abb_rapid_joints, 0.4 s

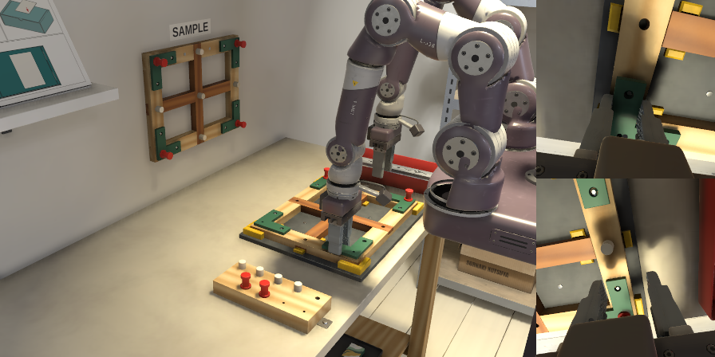R joints -8 20 22 124 0 14 7, 347 -151 87, 0 0 -100, 0 -100 0, 46. L joints 0 1 61 109 2 9 -1, 296 188 37, -1 -1 -100, 1 -100 1, 29. Torso joints 709. Base. Camera -147 1135 647, 51 -76 -40, -83 -56 2
T_ROB_R: MoveAbsJ [-7.5,20.4,21.5,123.7,0.4,14.2,7.0], vmax, fine, tool0;
T_ROB_R: g_MoveTo 46.0;
T_ROB_L: MoveAbsJ [0.0,1.1,61.0,108.9,1.8,9.4,-1.4], vmax, fine, tool0;
T_ROB_L: g_MoveTo 28.7;
Set_torso [709.3];
Set_base [0.0,0.0,0.0];

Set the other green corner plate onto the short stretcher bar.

T_ROB_L: MoveAbsJ [-0.1,1.7,61.3,108.5,1.9,8.8,-1.4], vmax, fine, tool0;
T_ROB_L: g_MoveTo 0.7;
